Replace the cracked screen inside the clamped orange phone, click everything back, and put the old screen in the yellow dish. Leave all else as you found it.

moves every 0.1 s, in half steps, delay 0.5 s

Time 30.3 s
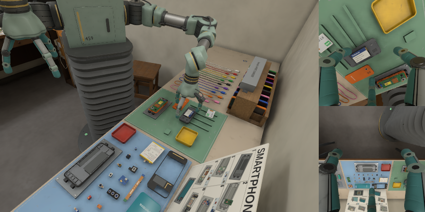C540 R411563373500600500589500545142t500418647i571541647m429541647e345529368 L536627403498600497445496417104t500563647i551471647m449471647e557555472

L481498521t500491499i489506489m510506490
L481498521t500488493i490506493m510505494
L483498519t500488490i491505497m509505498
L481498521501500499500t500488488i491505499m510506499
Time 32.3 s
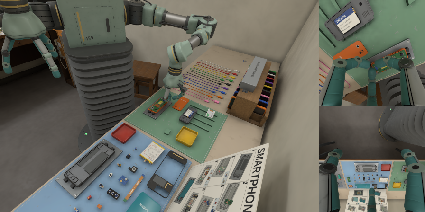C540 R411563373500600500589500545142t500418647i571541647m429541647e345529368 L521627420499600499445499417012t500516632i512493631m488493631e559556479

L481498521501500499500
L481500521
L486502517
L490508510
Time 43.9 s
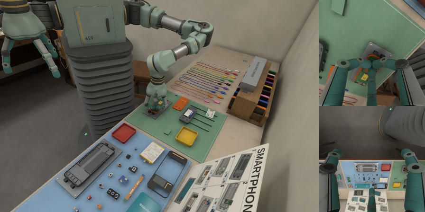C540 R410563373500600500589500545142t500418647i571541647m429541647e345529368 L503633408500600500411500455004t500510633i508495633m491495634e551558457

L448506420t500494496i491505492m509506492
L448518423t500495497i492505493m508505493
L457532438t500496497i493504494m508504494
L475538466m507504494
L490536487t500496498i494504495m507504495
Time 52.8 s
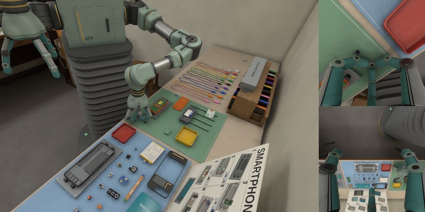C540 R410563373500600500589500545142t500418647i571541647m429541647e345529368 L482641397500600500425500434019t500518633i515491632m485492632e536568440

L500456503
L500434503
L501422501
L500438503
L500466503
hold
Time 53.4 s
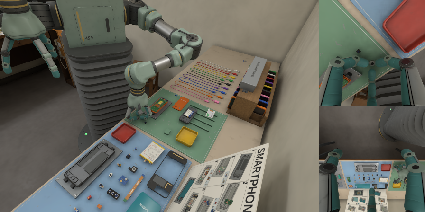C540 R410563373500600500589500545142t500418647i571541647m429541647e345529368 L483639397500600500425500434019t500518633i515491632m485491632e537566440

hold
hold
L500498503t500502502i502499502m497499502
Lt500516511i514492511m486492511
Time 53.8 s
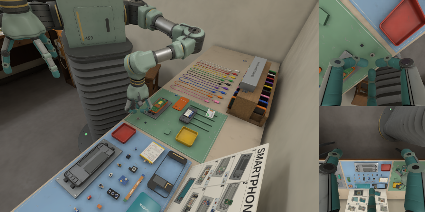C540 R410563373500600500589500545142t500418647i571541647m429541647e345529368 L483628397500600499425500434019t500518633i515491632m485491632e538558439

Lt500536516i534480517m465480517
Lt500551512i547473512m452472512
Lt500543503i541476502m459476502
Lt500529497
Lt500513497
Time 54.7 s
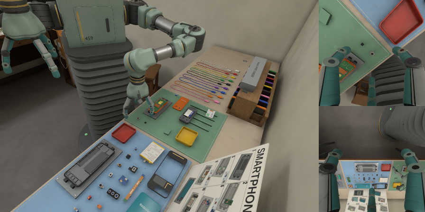C540 R410563373500600500589500545142t500418647i571541647m429541647e345529368 L483627397500600500425500434124t500569649i561465650m439465650e538558439

L515498516500494500500t500489500i490506500m510506500
L515498516t500493500i491505500m509505500
L515498516500494500500t500495500i491505500m509505500
L515498516t500495500i491506500m509505500
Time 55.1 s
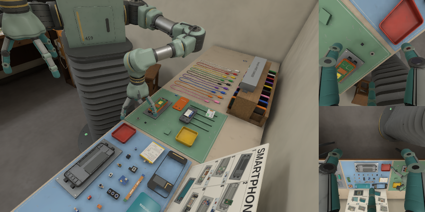C540 R410563373500600500589500545142t500418647i571541647m429541647e345529368 L483627397500600500425500434142t500582646i571459647m430459647e538558439

L515498516500494500500t500495500i491505500m509505500
L515498516t500494500i491505500m510505500
L515498516500494500500t500493500i490505500m510506500
L515498516t500492500i490506500m510506500
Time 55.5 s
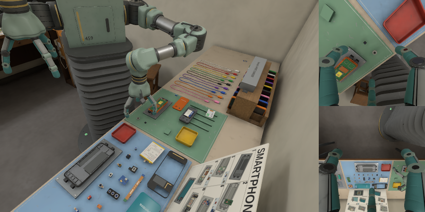C540 R410563373500600500589500545142t500418647i571541647m429541647e345529368 L485627399500600500427500432119t500567647i559466647m442466647e540558441

L515498516500494500500t500492500i490506500m510506500
L515498516t500492500i490506500m510506500
L515498516500494500500t500492500i489506500m511506500
L515498516t500489500i489506500m511506500
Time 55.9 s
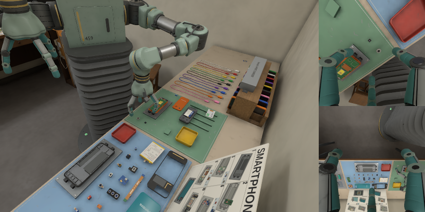C540 R410563373500600500589500545142t500418647i571541647m429541647e345529368 L487627401500600500429500429097t500560647i548473647m453473647e542558444

L515500516500494500500t500488500i489507500m511507500
L514498514t500487500i489507500m511507500
L515498516500494500500t500487499i495503499m506503499
L515498516500494500500t500487499i494503499m505503499
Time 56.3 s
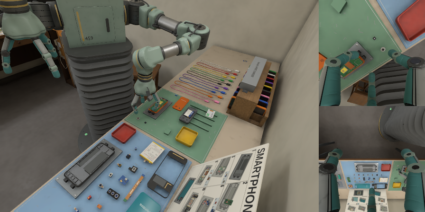C540 R410563373500600500589500545142t500418647i571541647m429541647e345529368 L490627403500600500431500427072t500550647i536479647m465480647e544558447

L515498516500494500500t500488500
L515498516500496500500t500492497i486508494m514508494
L515498516500496500500t500498500i498501500m501501500
L512498516500496500500t500492497i492505496m508505496
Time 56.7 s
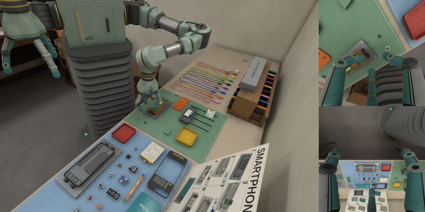C540 R410563373500600500589500545142t500418647i571541647m429541647e345529368 L493627406500600500434500425042t500536647i523487647m478487647e547558450

L512498516500494500500t500480491i481511487m519511487
L514498514500494500500t500499500i499500500m501500500
L515498516500494500500t500508505i510494506m490494506
L515498516t500509505
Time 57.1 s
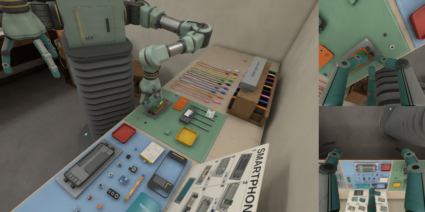C540 R410563373500600500589500545142t500418647i571541647m429541647e345529368 L496627408500600500436500423021t500520646i515491645m485492645e549558453

L515498516500496500500t500504502
L514498514500496500500m497498501
L514498514500494500500
L515498516500494500500
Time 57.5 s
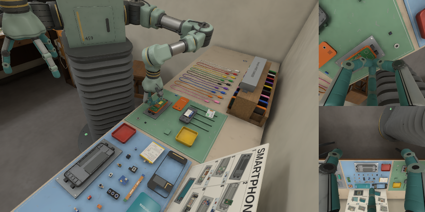C540 R410563373500600500589500545142t500418647i571541647m429541647e345529368 L498627411500600500439500421000t500510642i506497641m494498641e550558456

L515498516500494500500
L515498516
L514498514500496500500
L514498514500496500500
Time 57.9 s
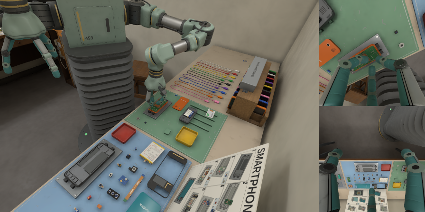C540 R411563373500600500589500545142t500418647i571541647m429541647e345529368 L501627413500600500441500420021t500519647i516491647m484491647e552558460

L510498510500496500500
hold
hold
L499498501
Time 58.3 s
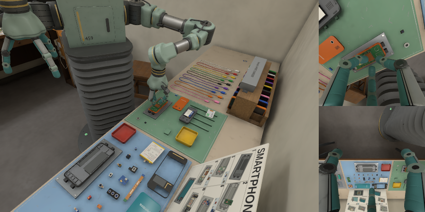C540 R411563373500600500589500545142t500418647i571541647m429541647e345529368 L503627415500600500444500417022t500519647i516491647m483491647e554558463

hold
hold
hold
L499510501
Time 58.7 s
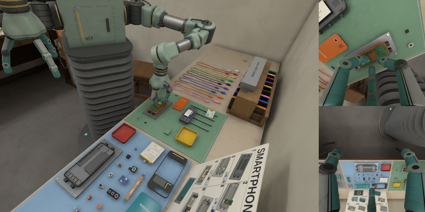C540 R411563373500600500589500545142t500418647i571541647m429541647e345529368 L505627417500600500445500416022t500519647i516491647m483491647e555558466

L499522501
L500528503
L500522503
L500512503
L499504501
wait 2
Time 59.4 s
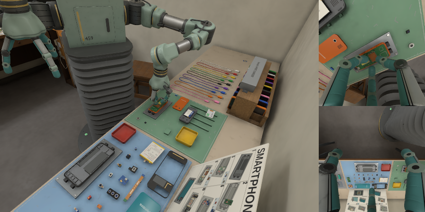C540 R411563373500600500589500545142t500418647i571541647m429541647e345529368 L505629417500600500445500416022t500519647i516491647m483491647e555559466

Lt500496500i496502500m504502500
Lt500495500i495503500m505503500
Lt500495500i495503500m505503500
Lt500495500i499500499m501500499
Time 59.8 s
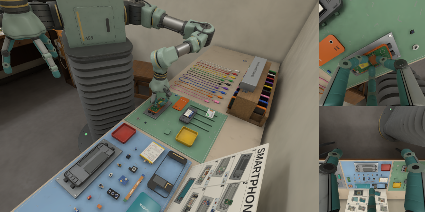C540 R411563373500600500589500545142t500418647i571541647m429541647e345529368 L505632417500600500445500416022t500519647i516491647m483491647e555561466

Lt500495500i499500499m501500499
Lt500495497i490505495m510505495
Lt500485491i478513487m522512487
Lt500477484i468519476m532518476
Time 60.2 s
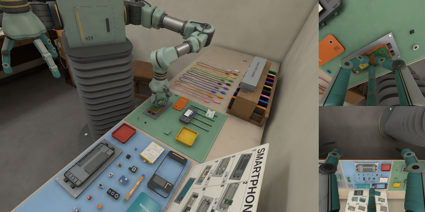C540 R411563373500600500589500545142t500418647i571541647m429541647e345529368 L505632417500600500445500416016t500515647i514492647m486492647e555561466

Lt500473482i466519472m534519472
Lt500473482
hold
hold
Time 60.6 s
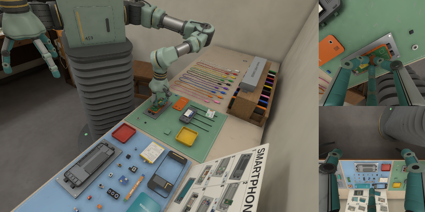C540 R410563373500600500589500545142t500418647i571541647m429541647e345529368 L505632417500600500445500416013t500513647i513492647m486492647e555561466

L500492503
L500486503
L499484501
L499482501
L500488503
L500490503
hold
L499492501
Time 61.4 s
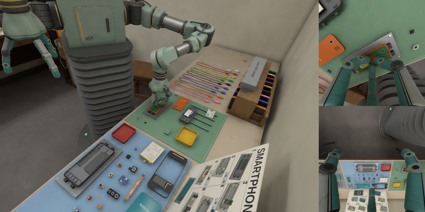C540 R411563373500600500589500545142t500418647i571541647m429541647e345529368 L505632417500600501445500416013t500514647i513493647m487493647e555561466

hold
hold
hold
L499498484t500476485i468518475m532518475
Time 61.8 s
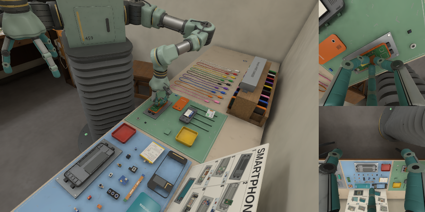C540 R410563373500600500589500545142t500418647i571541647m429541647e345529368 L505630417500600500445500416013t500513647i513493647m487492647e555559466

L496500462t500481489i474515482m526515482
L494500428t500485491i478513485m522513485
L492500402500502500500t500487493i481511488m519511488
L491500384t500489494i483510490m517510490
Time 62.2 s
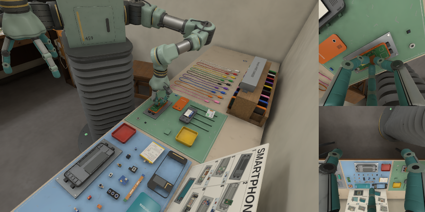C540 R411563373500600500589500545142t500418647i571541647m429541647e345529368 L505629417500600500445500416013t500513647i513493647m487492647e555559466

L489502382t500490495i485509491m515509491
L492518402t500491495i486508492m514508492
L494532431t500492496i487507493m513507493
L498542463
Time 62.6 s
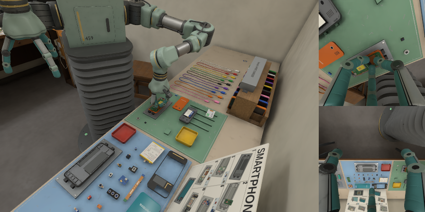C540 R411563373500600500589500545142t500418647i571541647m429541647e345529368 L505629409500600500445500416013t500513646i513493647m487492647e553559461

L499536487t500493497i488507494m512507494
L499522499m512506494
L500508503i489506494m511506494
Lt500496498i492504496m508504496
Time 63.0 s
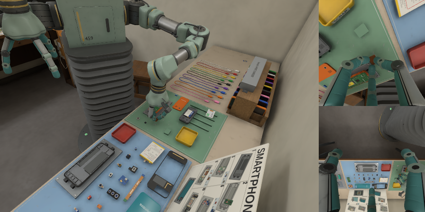C540 R410563373500600500589500545142t500418647i571541647m429541647e345529368 L503631389499600501445501417013t500513646i513493647m486493647e544559447

Lt500501499i499500498m502500498
Lt500505500i503498499m498498499
L500498503t500505500i504497499m497497499
hold
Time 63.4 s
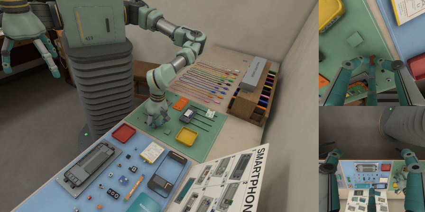C540 R410563373500600500589500545142t500418647i571541647m429541647e345529368 L503637386500600501445500417013t500514647i513493648m487493647e541563444

hold
Li500499500
hold
hold
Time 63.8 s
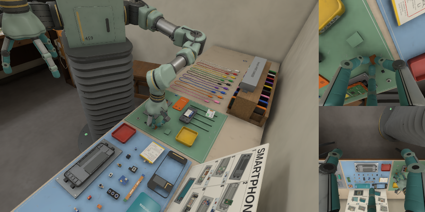C540 R410563373500600500589500545142t500418647i571541647m429541647e345529368 L503638386500600500445500417016t500517646i514492646m486492646e541564444

L500490503
L500480503
L501462507
L504452518499500501500t500505500i504498500m496498500
L512456553487500507500t500511500i509495500m491495500e546494562
L518472588476500515500e570518613
L526488619469500519500
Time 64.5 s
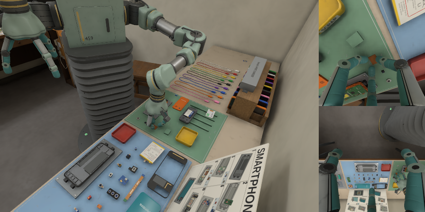C540 R410563373500600500589500545142t500418647i571541647m429541647e345529368 L503637386500600500445500417022t500519646i516490646m484490646e541564444

L529496633466500522500
L529498636467500523500
L527500632467498523500
L522500609471498519500
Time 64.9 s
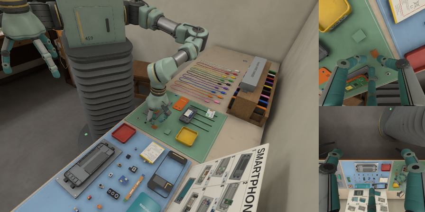C540 R410563373500600500589500545142t500418647i571541647m429541647e345529368 L503631389499600498445498417031t500524646i520488646m480488646e544560447

L515500585480500514500
L508500548489500508500
hold
hold
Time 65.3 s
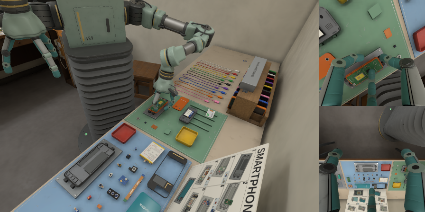C540 R411563373500600500589500545142t500418647i571541647m429541647e345529368 L508630410486597478446474420043t500530646i525485646m475485646e558565478

L499498501
hold
hold
hold
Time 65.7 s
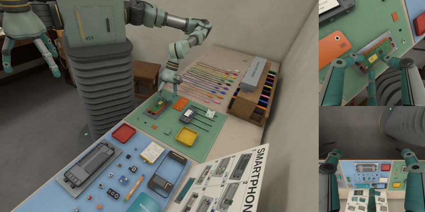C540 R411563373500600500589500545142t500418647i571541647m429541647e345529368 L511630426477591465450458424043t500530646i525485646m475485646e561565505

hold
L497496500
hold
hold
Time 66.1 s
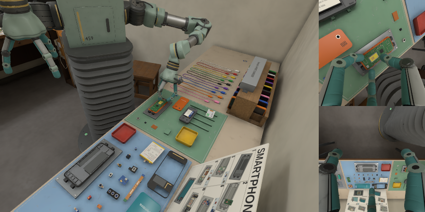C540 R411563373500600500589500545142t500418647i571541647m429541647e345529368 L511630426477591465451458424043t500530646i525485646m475485646e561565507

hold
L497502503
L497508503
L497508503
L499506501
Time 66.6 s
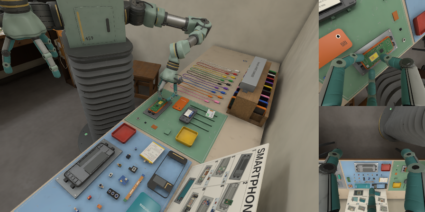C540 R411563373500600500589500545142t500418647i571541647m429541647e345529368 L511630426477591465451458424043t500530646i525485646m475485646e561565506

hold
hold
hold
Lt500495500i496502500m503502500
hold
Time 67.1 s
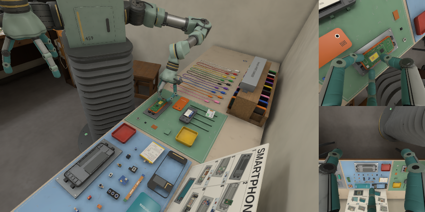C540 R411563373500600500589500545142t500418647i571541647m429541647e345529368 L511631426477591465451458424043t500530646i525485646m475485646e561566506

Lt500500499i499501500m500501500
Lt500501500i498501499m501501500
Lt500501500
Lm501500499
hold
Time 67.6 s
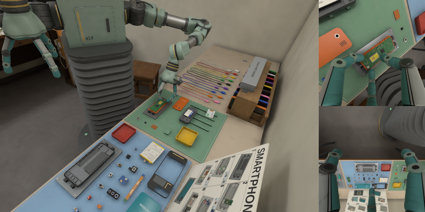C540 R411563373500600500589500545142t500418647i571541647m429541647e345529368 L511631426477591465451458424042t500529646i525485646m475486646e561566506

hold
Lm501500500
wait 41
L499498501
hold
L499500501
hold
L499500501
L499500501
hold
L499500501
hold
hold
